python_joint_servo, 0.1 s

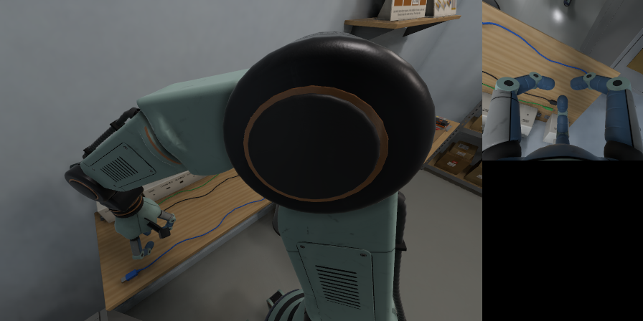R joints -33 9 108 -6 57 -49, 354 225 118, -1 -2 -100, 8 100 -2, 28, tips 0 -22 132, 19 11 132, -19 11 132. Torso joints 268. Base. Head -36 42. Camera 41 161 594, 60 -43 -67, -58 -81 0
arm.servo_j([-0.579, 0.159, 1.886, -0.113, 0.996, -0.852])
arm.gripper.move(0.028)
arm.move_thumb(0.000, -0.022, 0.132)
arm.move_index(0.019, 0.011, 0.132)
arm.move_middle(-0.019, 0.011, 0.132)
torso.move(0.268)
base.move(0.000, 0.000, 0.000)
head.move(-0.624, 0.734)

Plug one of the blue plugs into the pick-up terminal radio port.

arm.servo_j([-0.650, 0.269, 1.774, -0.106, 0.994, -0.778])
